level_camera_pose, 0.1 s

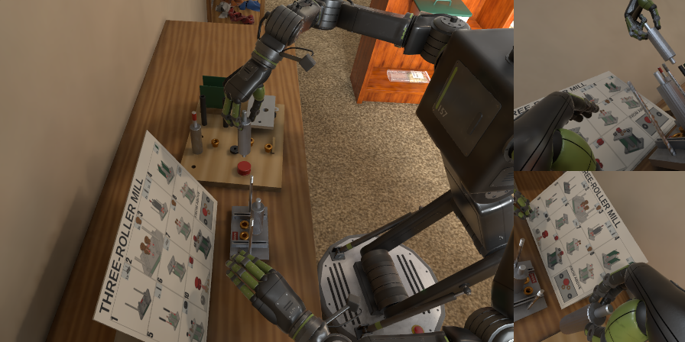R 1 569 665, 0 100 0, -80 0 -60, 23, tips 14 27 124, 25 65 125, 6 66 125, -10 43 56, -22 42 51. L 29 732 358, -54 60 59, 48 80 -36, 96, tips 15 12 123, 21 -106 124, 4 -106 125, -13 -107 122, -28 -104 102. Base. Camera 839, 4 74 67, 100 -5 0
R500642416500600500420500440023t500500500i500500500m500500500r500500500l500500500 L507683340446560559548580464096t500500500i500500500m500500500r500500500l500500500 B500500500

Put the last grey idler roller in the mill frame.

R501637404500600500420500440008t503528490i497485495m500487495 L507683339
